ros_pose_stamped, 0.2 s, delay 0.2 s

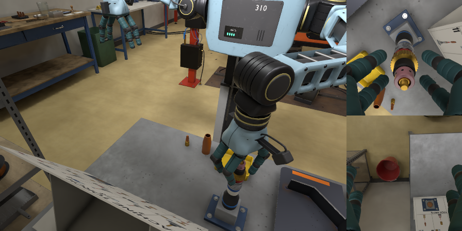R 365 -372 347, 0 0 -100, 0 100 0, 112, tips 19 -66 131, 19 66 131, -19 66 131, -19 -66 131. L 588 119 191, 0 0 -100, 83 -56 0, 41, tips 18 29 131, 19 -29 131, -19 -29 131, -19 29 131. Base. Camera 914 136 554, -71 -39 -59, -48 88 0
right_pose: {position: {x: 0.3654, y: -0.3718, z: 0.3470}, orientation: {x: -0.001, y: -1.000, z: -0.001, w: 0.000}}
right_gripper: {position: 0.1117}
right_thumb: {thumb_x: 0.0186, thumb_y: -0.0659, thumb_z: 0.1311}
right_index: {index_x: 0.0186, index_y: 0.0658, index_z: 0.1312}
right_middle: {middle_x: -0.0186, middle_y: 0.0658, middle_z: 0.1312}
right_ring: {ring_x: -0.0186, ring_y: -0.0658, ring_z: 0.1312}
left_pose: {position: {x: 0.5881, y: 0.1185, z: 0.1906}, orientation: {x: 0.883, y: 0.470, z: -0.002, w: 0.000}}
left_gripper: {position: 0.0414}
left_thumb: {thumb_x: 0.0185, thumb_y: 0.0287, thumb_z: 0.1311}
left_index: {index_x: 0.0186, index_y: -0.0289, index_z: 0.1309}
left_middle: {middle_x: -0.0186, middle_y: -0.0286, middle_z: 0.1311}
left_ring: {ring_x: -0.0186, ring_y: 0.0289, ring_z: 0.1309}
base: {forward: 0.0000, left: 0.0000, turn_left: 0.000}

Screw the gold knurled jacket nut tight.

right_pose: {position: {x: 0.3656, y: -0.3719, z: 0.3469}, orientation: {x: -0.001, y: -1.000, z: 0.000, w: 0.000}}
right_thumb: {thumb_x: 0.0186, thumb_y: -0.0658, thumb_z: 0.1312}
right_index: {index_x: 0.0186, index_y: 0.0657, index_z: 0.1312}
right_middle: {middle_x: -0.0186, middle_y: 0.0657, middle_z: 0.1312}
right_ring: {ring_x: -0.0186, ring_y: -0.0657, ring_z: 0.1312}
left_pose: {position: {x: 0.5973, y: 0.1137, z: 0.1899}, orientation: {x: 0.504, y: 0.864, z: -0.001, w: 0.000}}
left_gripper: {position: 0.0413}
left_thumb: {thumb_x: 0.0187, thumb_y: 0.0295, thumb_z: 0.1307}
left_index: {index_x: 0.0186, index_y: -0.0288, index_z: 0.1310}
left_middle: {middle_x: -0.0186, middle_y: -0.0291, middle_z: 0.1311}
left_ring: {ring_x: -0.0186, ring_y: 0.0296, ring_z: 0.1306}
